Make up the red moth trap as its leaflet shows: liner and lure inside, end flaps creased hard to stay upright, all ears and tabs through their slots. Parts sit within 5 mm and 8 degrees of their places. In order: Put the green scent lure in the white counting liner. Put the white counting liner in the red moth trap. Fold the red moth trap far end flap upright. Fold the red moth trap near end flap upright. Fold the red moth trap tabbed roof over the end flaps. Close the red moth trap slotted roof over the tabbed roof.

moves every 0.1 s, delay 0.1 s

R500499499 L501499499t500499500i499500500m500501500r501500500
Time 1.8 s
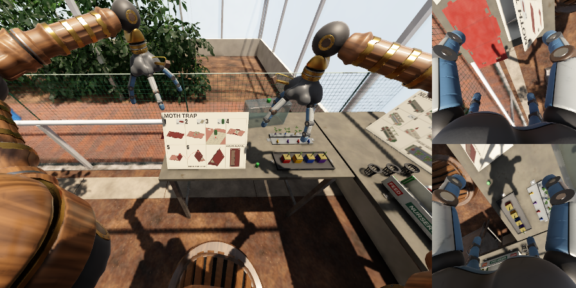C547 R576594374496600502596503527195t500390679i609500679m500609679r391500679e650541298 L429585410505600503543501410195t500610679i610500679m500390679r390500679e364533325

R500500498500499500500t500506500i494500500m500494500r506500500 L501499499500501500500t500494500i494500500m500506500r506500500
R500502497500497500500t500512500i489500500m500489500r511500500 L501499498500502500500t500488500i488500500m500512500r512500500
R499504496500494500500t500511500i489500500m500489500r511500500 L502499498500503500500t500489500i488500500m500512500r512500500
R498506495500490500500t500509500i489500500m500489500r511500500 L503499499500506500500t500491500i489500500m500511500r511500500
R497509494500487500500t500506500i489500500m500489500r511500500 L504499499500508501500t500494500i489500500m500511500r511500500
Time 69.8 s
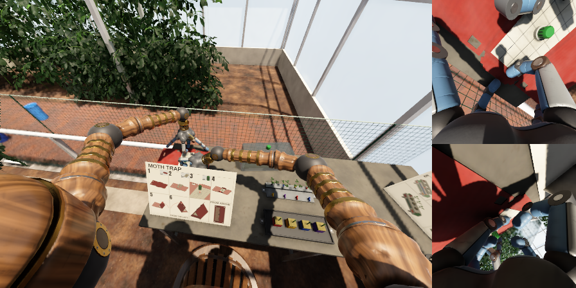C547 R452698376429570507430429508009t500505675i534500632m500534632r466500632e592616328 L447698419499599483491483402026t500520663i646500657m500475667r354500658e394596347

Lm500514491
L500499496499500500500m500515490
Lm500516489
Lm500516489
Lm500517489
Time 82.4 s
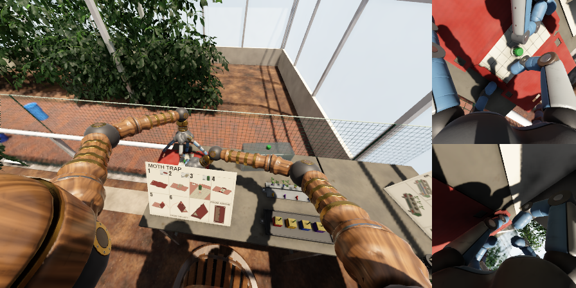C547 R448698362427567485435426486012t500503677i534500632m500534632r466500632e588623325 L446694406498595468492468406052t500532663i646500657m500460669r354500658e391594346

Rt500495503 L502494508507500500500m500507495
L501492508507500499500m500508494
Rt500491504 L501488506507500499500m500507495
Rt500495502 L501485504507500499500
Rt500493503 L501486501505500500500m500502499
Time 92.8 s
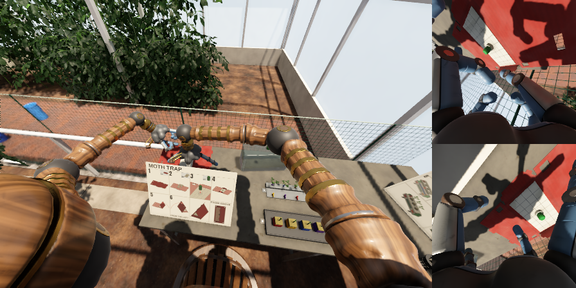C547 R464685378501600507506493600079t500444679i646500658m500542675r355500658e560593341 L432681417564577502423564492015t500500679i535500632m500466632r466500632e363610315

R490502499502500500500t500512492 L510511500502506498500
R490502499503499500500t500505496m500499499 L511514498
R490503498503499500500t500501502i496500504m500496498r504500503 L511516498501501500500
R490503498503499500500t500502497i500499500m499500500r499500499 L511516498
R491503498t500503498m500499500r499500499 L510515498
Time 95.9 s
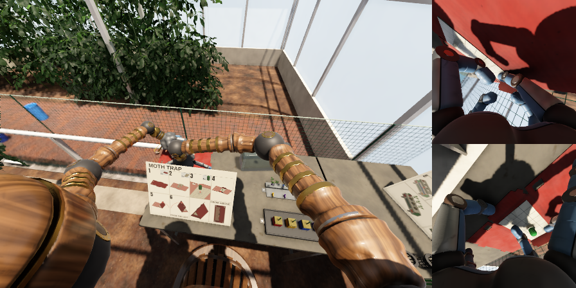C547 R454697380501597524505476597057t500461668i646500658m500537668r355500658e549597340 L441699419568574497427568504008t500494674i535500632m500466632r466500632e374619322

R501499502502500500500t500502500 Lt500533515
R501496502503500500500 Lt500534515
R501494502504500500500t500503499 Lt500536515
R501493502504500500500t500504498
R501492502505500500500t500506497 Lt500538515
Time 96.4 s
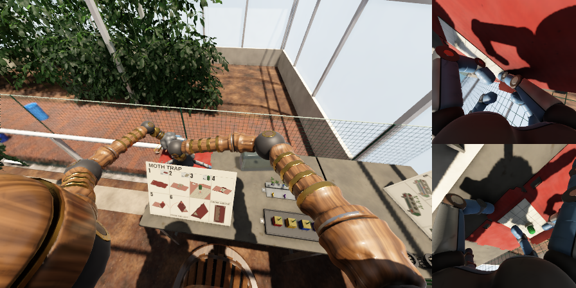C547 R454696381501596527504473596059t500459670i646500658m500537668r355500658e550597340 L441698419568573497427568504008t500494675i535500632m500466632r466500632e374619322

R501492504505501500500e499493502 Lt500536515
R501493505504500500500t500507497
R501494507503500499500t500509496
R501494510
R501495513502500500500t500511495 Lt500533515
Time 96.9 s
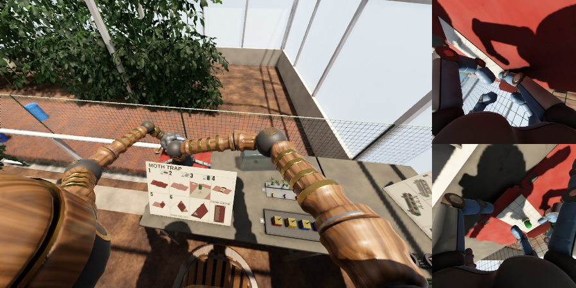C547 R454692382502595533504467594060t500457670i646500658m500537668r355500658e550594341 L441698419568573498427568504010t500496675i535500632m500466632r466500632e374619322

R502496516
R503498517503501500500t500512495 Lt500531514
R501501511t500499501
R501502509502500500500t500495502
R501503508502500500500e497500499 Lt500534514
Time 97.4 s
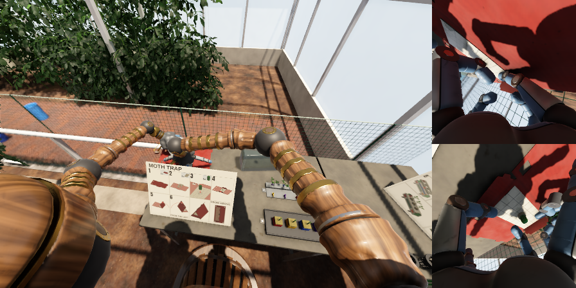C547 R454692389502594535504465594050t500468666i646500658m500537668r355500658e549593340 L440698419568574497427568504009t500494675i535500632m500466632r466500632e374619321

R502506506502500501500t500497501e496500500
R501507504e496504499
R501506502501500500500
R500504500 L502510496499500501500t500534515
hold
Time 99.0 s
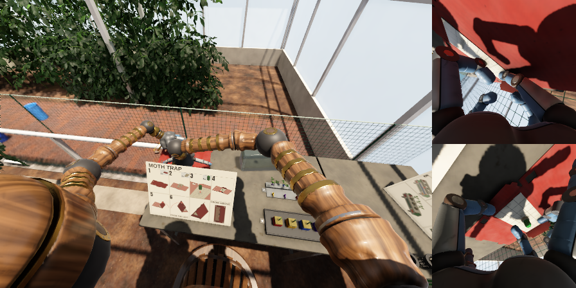C547 R454693383501595531503469595056t500462668i646500658m500537668r355500658e551594340 L440698419568574498427568504011t500496676i535500632m500466632r466500632e374619321

R500508496 Lt500528512
R500506498 Lt500527512
R501503499 Lt500526512
R501501501 Lt500526512
R501500503 Lt500525512
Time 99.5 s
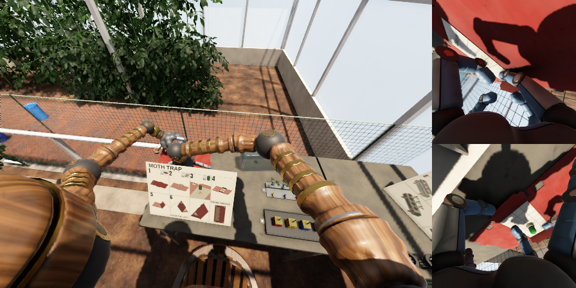C547 R454697380501596529503471596056t500462668i646500658m500537668r355500658e550596340 L441698419568574498426568503011t500497676i535500632m500466632r466500632e374619321

R501499504 Lt500524512
R501499504
R500499503t500501500 Lt500526512
R501497502501500500500
R501495502502500500500 Lt500528512
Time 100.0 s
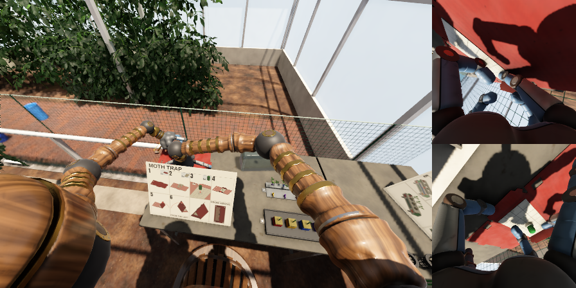C547 R454696382501596529502471596057t500461668i646500658m500537668r355500658e550596340 L440698419568574498426568503010t500495676i535500632m500466632r466500632e374619321

R501495503502500500500t500503499
R501494504503500500500 Lt500529512
R501494505503500500500t500505498 Lt500530512
R501494507503500500500t500506498 Lt500531512
R501494509503500500500t500508497e498496501
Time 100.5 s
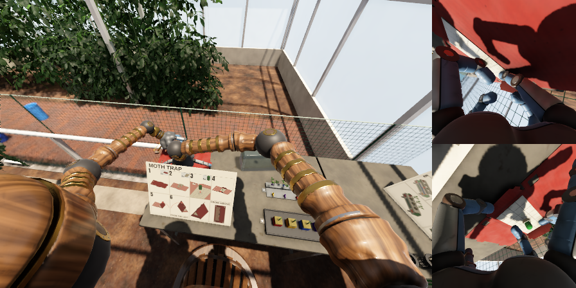C547 R454694383501595532502468595060t500458670i646500658m500537668r355500658e551595340 L440698419568574498427568504011t500496676i535500632m500466632r466500632e374619321

R502495511t500510496e498496501 Lt500527512
R502496514t500512495e496495501 Lt500528513
R502497515503501500500t500512495e496498500
R501499514t500512495e497502499 Lt500526512
R501502514t500511495e496502499 Lt500524511
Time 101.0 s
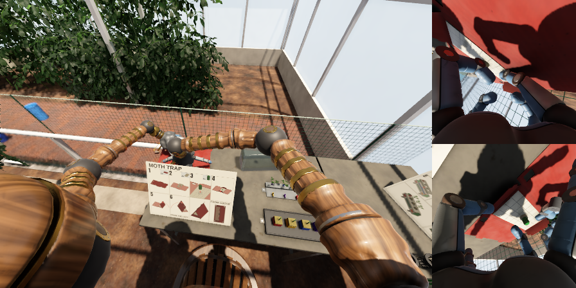C547 R454691387501594534502466594057t500460669i646500658m500537668r355500658e550592341 L440697419568574498426568504012t500497676i535500632m500466632r466500632e374619322

R501504513t500507497
R501505510503500500500t500501500 Lt500525512
R502505507t500497503
R502506505t500497503 Lt500526512
R501507504t500496504 Lt500527512
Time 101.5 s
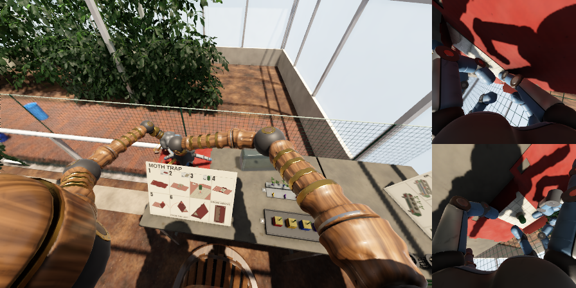C547 R454692393501593536502464593047t500471664i646500658m500537668r355500658e549593340 L440698419568574498426568503010t500495676i535500632m500466632r466500632e374618321

R500507502501500500500 Lt500529512
R500505500t500495503
Rt500493504
Rt500490505 Lt500529512
Rt500491504 Lt500527512
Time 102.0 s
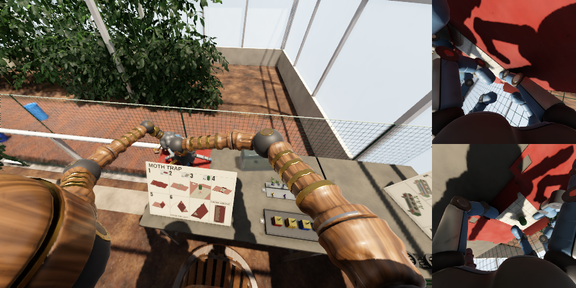C547 R454694394501593537502463593048t500470664i646500658m500537668r355500658e548595340 L440697419568574498426568504011t500497676i535500632m500466632r466500632e374618321

Rt500490504 Lt500529513
Rt500491503 Lt500528512
R501503501t500490503 Lt500526512
R501503503501499500500t500493501 Lt500527512
R501503504t500494501 Lt500525511
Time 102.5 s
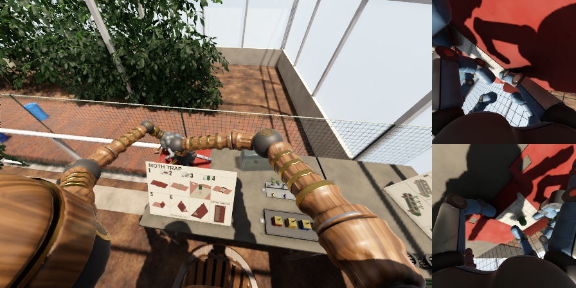C547 R454695395501593537502463593055t500463664i646500658m500537668r355500658e548595340 L440697419568574498426568504011t500497676i535500632m500466632r466500632e374618321

R501503505501499500500t500497500 Lt500527512
R501503504t500499500
R501503503 Lt500525512
R501503503t500500501 Lt500527512
R501503503501500500500t500500502
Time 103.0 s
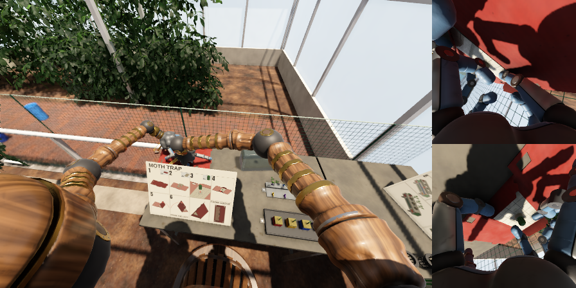C547 R454695396500593537501463593058t500460662i646500658m500537668r355500658e548595340 L440697419568574498426568504011t500496677i535500632m500466632r466500632e374618322

Rt500501502
Rt500502503
Rt500503503 Lt500529512
hold
Rt500504502 Lt500530512
Rt500506502 Lt500531512
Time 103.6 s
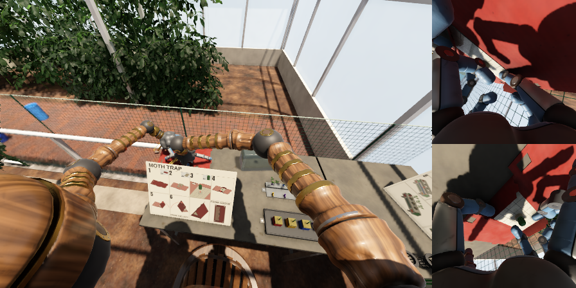C547 R454695396500593536500464593056t500461663i646500658m500537668r355500658e548595340 L440697420568574498426568504011t500497677i535500632m500466632r466500632e374619322

Rt500507501 Lt500531512
R501503505502500500500t500507501
Lt500529512
Rt500505500 Lt500531513
hold
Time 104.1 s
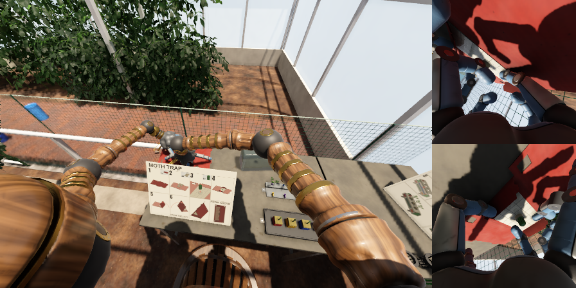C547 R454695396500593536500464593052t500466664i646500658m500537668r355500658e548595340 L440697420568574498426568504012t500498676i535500632m500466632r466500632e374619322

hold
Lt500527512
Lt500528512
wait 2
Rt500502501
Lt500530512
hold
R502503504t500502500
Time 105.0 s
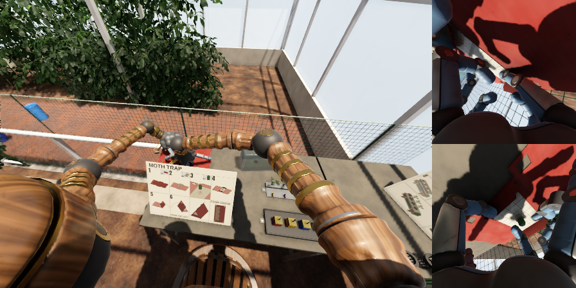C547 R454695396500593536500464593051t500466663i646500658m500537668r355500658e548595340 L440697420568574498427568504012t500497677i535500632m500466632r466500632e374619322

Lt500531512
hold
R502501503501500500500t500502500
R502499502t500502500 Lt500529513
R502496501500500500500t500502499e498496501 Lt500530513
R502494499499500500500e500495501 Lt500528513
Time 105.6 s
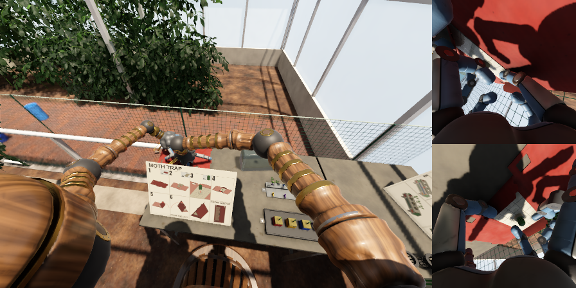C547 R454695396500593536500464593051t500466662i646500658m500537668r355500658e548595340 L440697419568574498427568504012t500498676i535500632m500466632r466500632e374618322

R501492496497500500500t500501499e499496501 Lt500526512
R500493493496500500500
R500494492495500500500t500499500 Lt500528512
R501494491494500500500 Lt500529512
R501493491493500500500t500497502 Lt500530512
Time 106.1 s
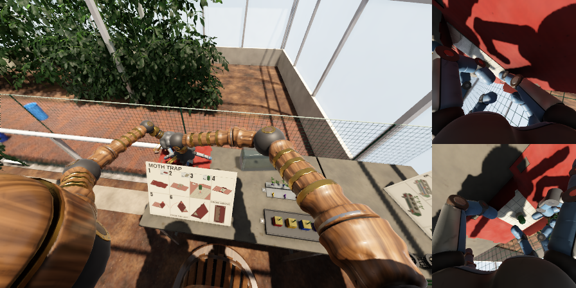C547 R454691393500595530500470595050t500468661i646500658m500537668r355500658e549593340 L440697419568574498426568503011t500496677i535500632m500466632r466500632e374618321

R502490492492500500500t500496505
R504485495492500500500 Lt500530513
R510481500492500500500 Lt500528512
R521481506491500500500t500499502e511490503 Lt500526512
R531483510491500500500t500498502
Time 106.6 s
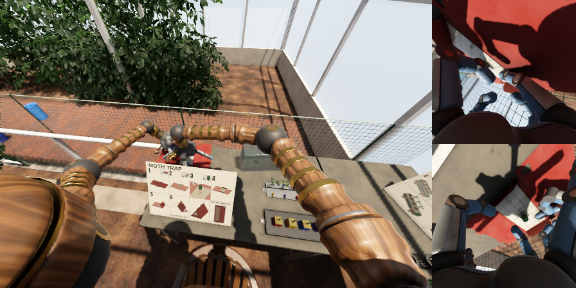C547 R456685390500599516500484599054t500464666i646500658m500537668r355500658e551591341 L440697419568574498427568503012t500497676i535500632m500466632r466500632e374618321

R536483512491501501500t500499501 Lt500525512
R534486511492501500500t500500499
R525490508494500500500t500501499 Lt500527512
R514494504496500500500 Lt500528512
R507497501t500499501 Lt500529512
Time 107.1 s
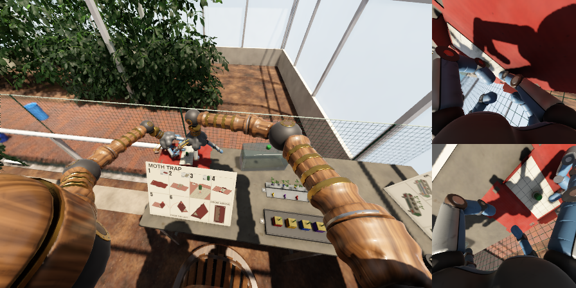C547 R472677395499600501500499600054t500463666i646500658m500537668r355500658e562588342 L440698419568574498426568503010t500496676i535500632m500466632r466500632e373618321

Lt500530512
Rt500499501
Lt500529512
Rt500503501i497501503m500500501r503500503 Lt500526512
Rt500518504i475502518m500501509r526500519
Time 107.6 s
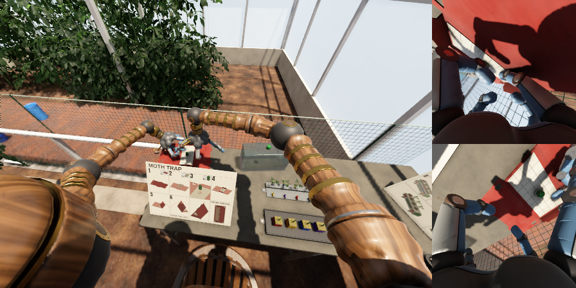C547 R474676395500600500501500600056t500462668i646500658m500537668r355500658e563587342 L440697419568574498426568503012t500497676i535500632m500466632r466500632e374618321

Rt500539504i433504533m500501517r567502533 Lt500525512
Rt500555495i409504530m499494517r592503530 Lt500523511
Rt500550487i415504516m499492512r585503516 Lt500522511
hold
Lt500522511
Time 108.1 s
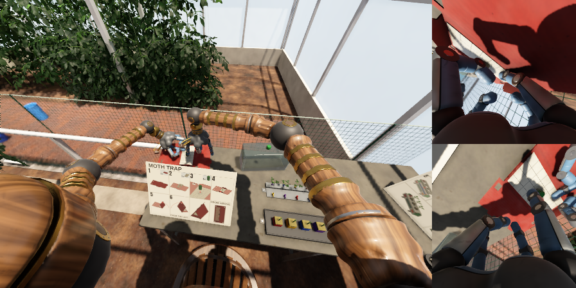C547 R474676395500600500501500600002t500515668i564504692m499537688r437503692e563587342 L440698419568574498426568503011t500496676i535500632m500466632r466500632e374618321

Rt500501499i485500498m500495498r515500497 Lt500525512
Rt500495504i487498491m500489490r515499490 Lt500527512
Rt500481513i488496473m501492473r511498473
Rt500477515i496495452m501499453r502497453 Lt500526511
Rt500480513i508497452m501505451r491497453 Lt500529512
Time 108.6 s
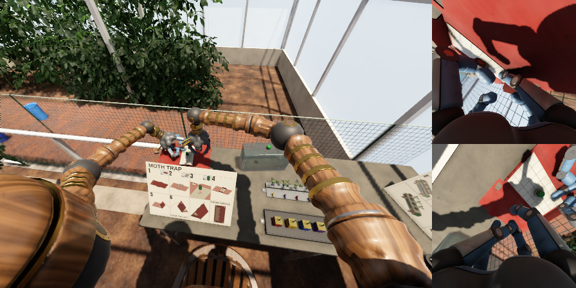C547 R474676395500600500501500600000t500521666i523503674m499530677r478502673e563587342 L440698419568574498426568503010t500496676i535500632m500466632r466500632e374619321

Rt500486508m501500465r488498469
Rt500493503m500504485 Lt500527512
Rt500496502i504500496m500504496r496500496 Lt500526512
Rm500503497 Lt500525512
R502501500501497501500 L503507496t500524512
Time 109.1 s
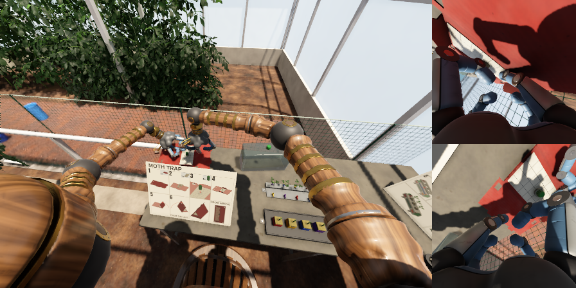C547 R474676395500600500501500600011t500501678i533500633m500532633r467500633e563587342 L440698419568574498426568503011t500496676i535500632m500466632r466500632e374618321

R505502500504493502500e510499500 L504504496t500526512
R511503501507487504500e523501499 L505500496t500527511
R517505502511479507500e541506495 L507495496t500526511
R522507502514473510500e552508492 L507490496t500524509
R524508503515470511500e557511487 L507487496t500522508
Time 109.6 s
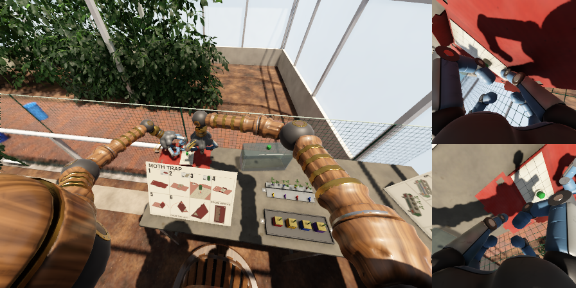C547 R478678397492599510480489597014t500500679i534500632m500534632r466500632e575588341 L442695418567574498426568503019t500504680i535500632m500466632r466500632e373618320

R525507504516469511500e555515483 L505485496500499501500t500517506
R524508503516469511500e553517479 L502484496500497501500t500509503
R523508503515471511500e546517478 L498485494500493501500t500501501
R521507503514474510500e537510481 L495490491499487501500t500484495
R519506503513476509500e529509483 L492494489499483502500t500481493
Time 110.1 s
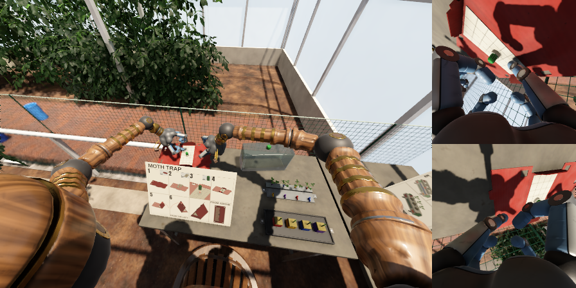C547 R490682399462589525437455563014t500500679i534500632m500534632r466500632e605594332 L443688416566575501425566499039t500525688i535500632m500466632r466500632e367615316

R516506503510480507500e520514485 L491496487500480503500t500481492
R514505502508484506500e513515488 L490497486500478503500t500488494
R508502501505491504500 L492497488500482502500
R503501500502497501500 L496498492500488501500
R501500499500499500500 L499499496
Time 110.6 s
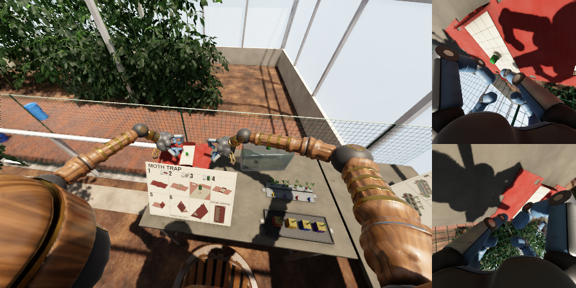C547 R497685402443579524427438530014t500500678i534500632m500534632r466500632e617599324 L437686411558578523427562471016t500501679i535500632m500466632r466500632e355614300

L500499498499499500500
hold
L501499499
R501500499
R499503499 L502503498
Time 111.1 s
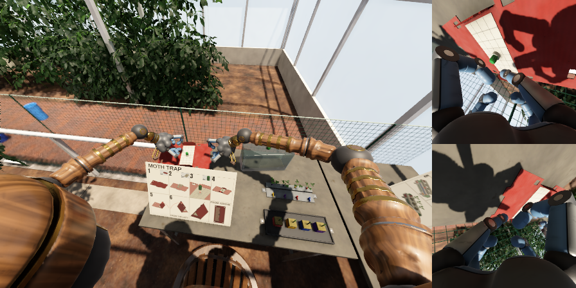C547 R497685401443579523427438530014t500500678i534500632m500534632r466500632e617600324 L437686410556579525429562467015t500501679i535500632m500466632r466500632e354614298

R498507498 L504509499
R496514498 L506515499e506506505
R495518499 L506518499e507507505
R495518499 L505518499e507508504
R497515499 L503516499e507509503
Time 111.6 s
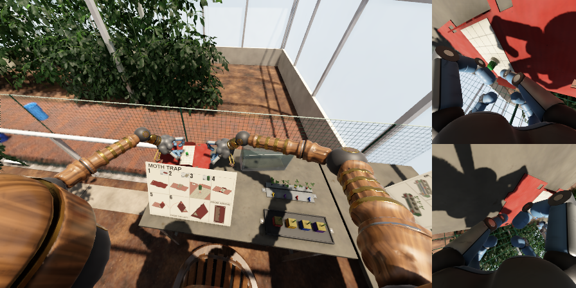C547 R495691402443579523427438530014t500500678i534500632m500534632r466500632e614603324 L439692411556579525429562467015t500501679i535500632m500466632r466500632e356616299

R498511498 L502513498
R499509498 L502510498
R500507498 L501508499t500503502
R500504499 L502505499500500501500
R499502500 L502503499
